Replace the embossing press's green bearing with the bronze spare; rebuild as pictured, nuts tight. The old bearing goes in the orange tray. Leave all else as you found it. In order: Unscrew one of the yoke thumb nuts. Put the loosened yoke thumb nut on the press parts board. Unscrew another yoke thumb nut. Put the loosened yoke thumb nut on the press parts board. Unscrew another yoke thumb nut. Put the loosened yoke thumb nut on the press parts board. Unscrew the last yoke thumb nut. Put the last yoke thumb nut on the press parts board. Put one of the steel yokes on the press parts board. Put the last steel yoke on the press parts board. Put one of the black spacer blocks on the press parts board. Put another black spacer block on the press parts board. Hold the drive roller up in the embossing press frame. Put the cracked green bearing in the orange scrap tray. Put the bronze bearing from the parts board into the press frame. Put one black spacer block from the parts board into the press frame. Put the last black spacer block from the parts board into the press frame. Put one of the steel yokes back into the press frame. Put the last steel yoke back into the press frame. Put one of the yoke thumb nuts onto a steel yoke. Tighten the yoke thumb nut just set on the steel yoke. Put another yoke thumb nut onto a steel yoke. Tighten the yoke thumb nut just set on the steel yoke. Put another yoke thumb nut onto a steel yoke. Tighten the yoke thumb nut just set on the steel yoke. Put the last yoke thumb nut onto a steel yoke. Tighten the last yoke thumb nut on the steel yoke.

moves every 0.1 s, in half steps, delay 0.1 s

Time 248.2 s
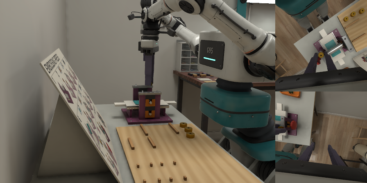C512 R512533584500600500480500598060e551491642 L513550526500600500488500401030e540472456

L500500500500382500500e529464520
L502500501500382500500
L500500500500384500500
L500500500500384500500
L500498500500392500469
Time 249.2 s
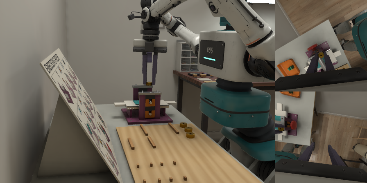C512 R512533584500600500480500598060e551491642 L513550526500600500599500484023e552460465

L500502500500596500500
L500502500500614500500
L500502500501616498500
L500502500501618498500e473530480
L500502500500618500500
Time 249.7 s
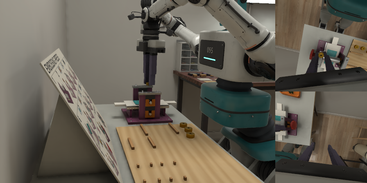C512 R512533584500600500480500598060e551491642 L513550526500600500546500411023e545466460

L500502500500618500500
L500502500500618500500
L499502502500616500500
L499502502500616500500
L499502502500618500500
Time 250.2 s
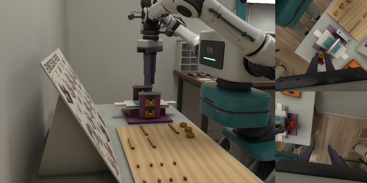C512 R512533584500600500480500598060e551491642 L513550526500600500440500420023e538475455

L499502502500618500500e485528495
L499502502500616500500
L499502502500616500500
L499502502500618500500
L499502502500618500500
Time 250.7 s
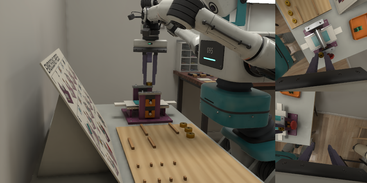C512 R512533584500600500480500598060e551492642 L513550526500600500402500520023e533483453

L499502502500618500500
L499502502500618500500e491520501
L499502502500616500500
L500502500500616500500
L500502500500618500500
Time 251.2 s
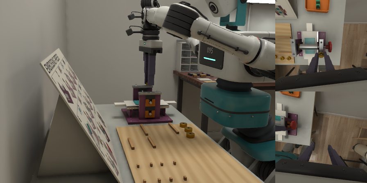C512 R512533584500600500480500598060e551491642 L512550526500600500476500597023e530490453

L500502500500618500500
L500502500500618500500
L500502500500610500510
L500502500500566500508
L500502500500522500500
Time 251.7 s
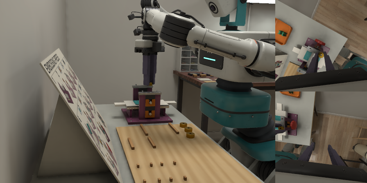C512 R512533584500600500480500598060e551491642 L512550526500600500572500569023e528497454

hold
hold
hold
hold
hold
L500498500500450500500e504484499
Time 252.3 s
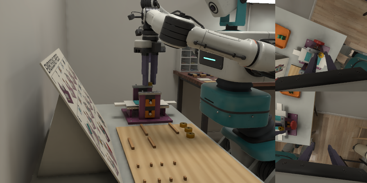C512 R512533584500600500480500598060e551492642 L513550526500600500575500566031e528497454

L500498500500400500500
L500500500500384500500
L500500500500384500500
L500500500500382500500
L500500500500382500500
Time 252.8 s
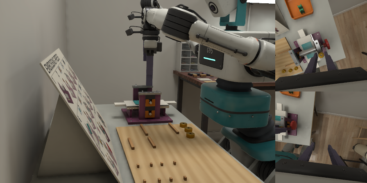C512 R512533584500600500480500598060e551491642 L512550526500600500491500600031e530493453

L500500500500384500500e511472499
L500500500500384500500
L500500500500382500500
L500500500502382501500
L500500500502384501500
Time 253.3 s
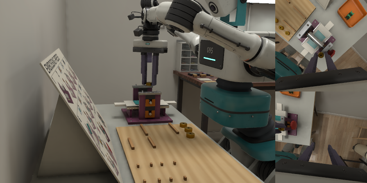C512 R512533584500600500480500598060e551491642 L512550526500600500406500534031e532486454

L500498500500384500500
L499500502500382500500e516468508
L500500500500382500500
L500500500500384500500
L500500500500384500500
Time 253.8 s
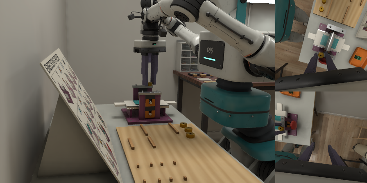C512 R512533584500600500480500598060e551491642 L512550526500600500428500430031e536478455

L500500500500384500500e523466512
L500498500500384500500
L500498500500382500500
L500500500500382500500
L500500500500384500500
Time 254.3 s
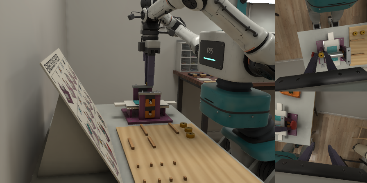C512 R512533584500600500480500598060e551492642 L512550526500600500532500405031e542470458

L500500500500384500500
L500500500500384500500
L500500500500392500469
L500500500500432500500
L500500500
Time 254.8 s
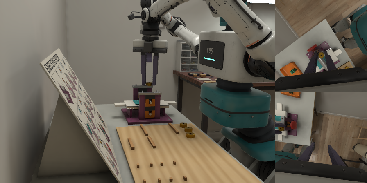C512 R512533584500600500480500598060e551492642 L512550526500600500598500480031e550462464

hold
L500500500500508500500
L500500500500550500500e490508492
L500500500500596500500
L500500500500614500500
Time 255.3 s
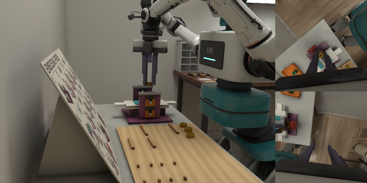C512 R512533584500600500480500598060e551491642 L513550526500600500591500459023e549462464

L500500500500616500500
L498500499500616500500
L498500499500618500500
L498500499500618500500
L498500499500616500500
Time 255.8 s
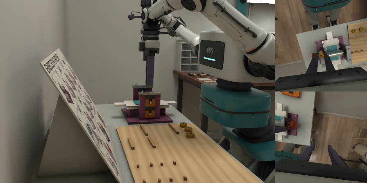C512 R512533584500600500480500598060e551492642 L513550526500600500502500400023e541471457

L499500502500616500500e482526490
L499500502500616500500
L499500502500618500500
L499500502500618500500
L499500502500616500500
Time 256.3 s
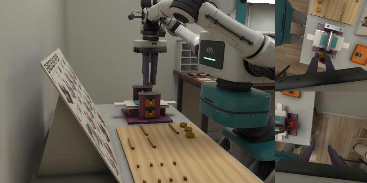C512 R512533584500600500480500598060e551491642 L513550526500600500411500455023e536479454

L499500502500616500500
L499500502500618500500e489522501
L499500502500618500500
L499500502500618500500
L499500502500616500500
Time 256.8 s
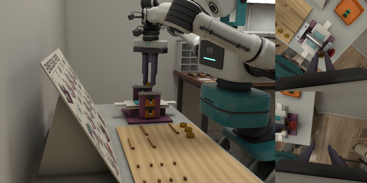C512 R512533584500600500480500598060e551492642 L512550526500600500421500561023e532487453

L499500502500616500500
L499500502500618500500
L500500500498618499500
L500500500498618499500
L500500500500618500500e495514503
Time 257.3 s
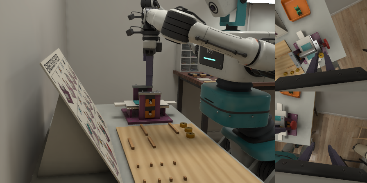C512 R512533584500600500480500598060e551491642 L512550526500600500521500598023e529494453

L500500500500608500510
L500500500500566500507
L500500500500524500500
hold
hold
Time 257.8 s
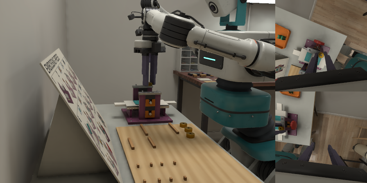C512 R512533584500600500480500598060e551491642 L512550526500600500575500566030e528497453

hold
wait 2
L500500500500450500500
L500500500500402500500
L500500500500388500500
L500500500500388500500
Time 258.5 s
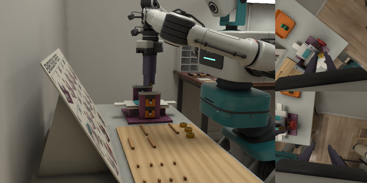C512 R512533584500600500480500598060e551491642 L512550526500600500546500589030e529496453

L500500500500386500500e509474499
L500498500500386500500
L500498500500386500500
L500500500500386500500
L500500500502386501500
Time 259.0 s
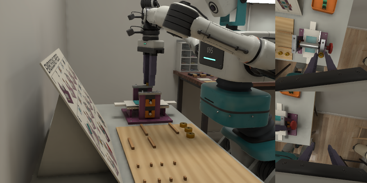C512 R512533584500600500480500598060e551491642 L512550526500600499443500582030e531489453

L502500501502388501500
L500500500500388500500e514472503
L500500500501386498500
L500500500500386500500
L500500500500386500500
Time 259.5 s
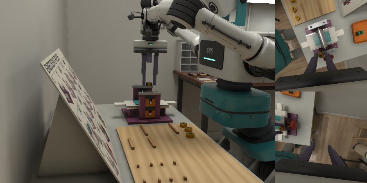C512 R512533584500600500480500598060e551492642 L512550526500600500401500487030e534483454

L502500501500388500500
L500500500500388500500e519466506
L500500500499386502500
L500498500499386502500
L500500500502386501500
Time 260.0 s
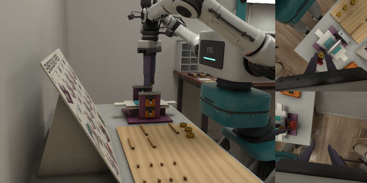C512 R512533584500600500480500598060e551491642 L512550526500600500466500406030e538474456

L500500500502394501470
L500500500500436500500
hold
L500500500500498500500
L500500500500508500500
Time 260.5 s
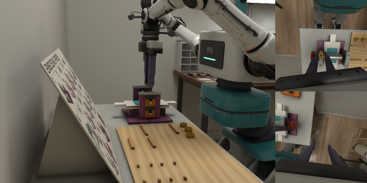C512 R512533584500600500480500598060e551491642 L513550526500600500537500407024e542469458

L500500500500550500500
L500500500500594500500
L500500500500614500500e480528489
L500500500500616500500
L499500502500616500500
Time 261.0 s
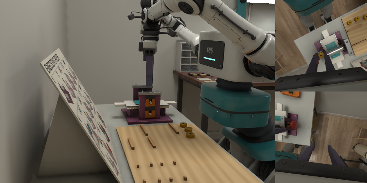C512 R512533584500600500480500598060e551491642 L513550526500600500478500403024e539474456

L499500502500618500500
L499500502500618500500
L499500502500616500500
L499500502500616500500e488524498
L499500502500618500500
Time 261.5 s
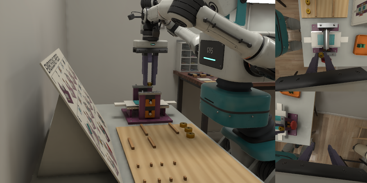C512 R512533584500600500480500598060e551491642 L513551526500600500403500478024e534483453

L499500502500618500500
L499500502500616500500
L499500502500618500500
L499500502500618500500
L500500500500618500500e493516502
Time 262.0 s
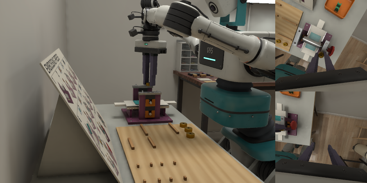C512 R512533584500600500480500598060e551491642 L513551526500600500438500578024e531490453

L500500500500614500500
L500500500500596500500
L500500500500578500500
L500500500500570500500
L502500501500568500500
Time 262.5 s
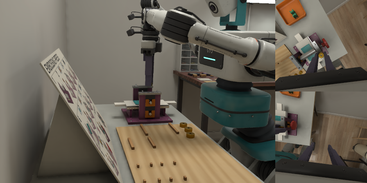C512 R512533584500600500480500598060e551491642 L512551526500600500528500596024e529495453

L500500500500568500500
L500500500500564500500
L500500500500540500500
hold
hold
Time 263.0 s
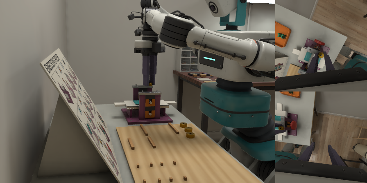C512 R512533584500600500480500598060e551491642 L512551526500600500573500568023e528497454

L500500500500504500515
hold
hold
hold
hold
hold
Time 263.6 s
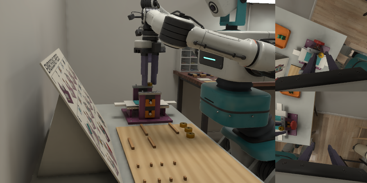C512 R512533584500600500480500598060e551491642 L512551526500600500575500566038e528497454

hold
hold
L501480498500498500500
L502462494500494500500
L511466474500474500500e510472476
L521478450500450500500e520456446
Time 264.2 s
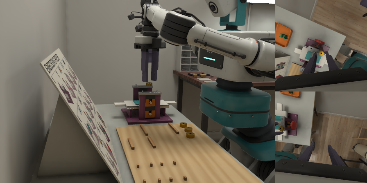C512 R512533584500600500480500598060e551491642 L513545525500600500572500570038e529495454

L531490428500430500500e527458425
L535498415500416500500e530476411
L537500409501410498500e536484407
L538500407501408498500e543484409
L538500407499408497500e551484412
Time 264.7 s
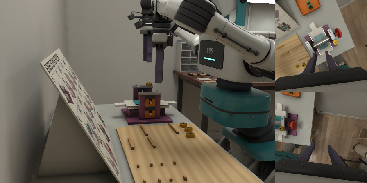C512 R512533584500600500480500598060e551492642 L522544503499600501506499600038e536487432

L538502407499408497500e556488415
L536510411499408497500e561494419
L536520413499408497500e564502422
L534536419499408497500e564510429
L532548424500408500500e558526433
